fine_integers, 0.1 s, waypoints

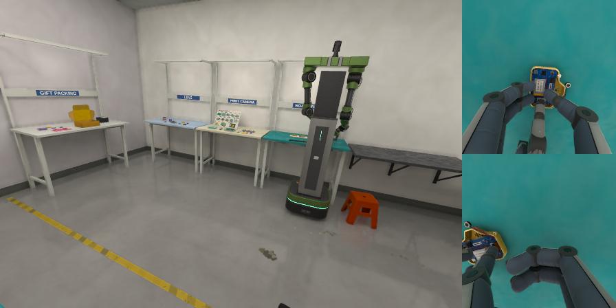R 353 -186 817, -3 12 -99, 6 -99 -12, 37, tips 0 -75 145, 12 -22 97, -12 -22 97. L 334 -82 839, 0 1 -100, 96 27 0, 12, tips 0 16 145, 12 -14 146, -12 -14 146. Base. Camera -2362 141 1369, 89 34 -31, 38 -92 5
35311,-18609,81748,-30222,-971,419,3673,0,-7543,14498,1151,-2155,9735,-1152,-2163,9749,33449,-8220,83939,-18939,-24967,-102,1237,0,1553,14513,1152,-1390,14647,-1152,-1398,14630,0,0,0

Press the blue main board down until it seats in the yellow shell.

35394,-19171,82385,-30255,-961,427,3623,0,-7527,14576,1152,-2160,9714,-1152,-2156,9741,33410,-8220,83928,-18942,-24968,-106,1251,0,1601,14508,1151,-1420,14655,-1152,-1496,14643,17,-52,-2
